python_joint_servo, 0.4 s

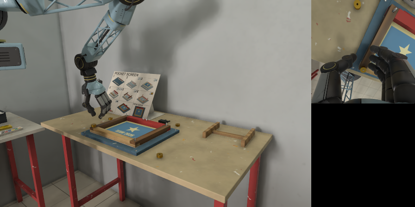R joints 26 77 54 134 62 -55 -17, 473 201 100, 15 7 -99, 69 -72 5, 35, tips 0 -30 176, 30 27 178, 0 28 178, -30 27 178. Torso joints 778. Camera 168 -948 433, 48 84 -25, 86 -50 -2
arm.servo_j([0.446, 1.339, 0.935, 2.344, 1.075, -0.954, -0.304])
arm.gripper.move(0.035)
arm.move_thumb(0.000, -0.030, 0.176)
arm.move_index(0.030, 0.027, 0.178)
arm.move_middle(0.000, 0.028, 0.178)
arm.move_ring(-0.030, 0.027, 0.178)
torso.move(0.778)

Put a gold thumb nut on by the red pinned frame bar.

arm.servo_j([0.357, 1.249, 0.848, 2.345, 0.999, -0.848, -0.741])
arm.gripper.move(0.034)
arm.move_index(0.030, 0.026, 0.178)
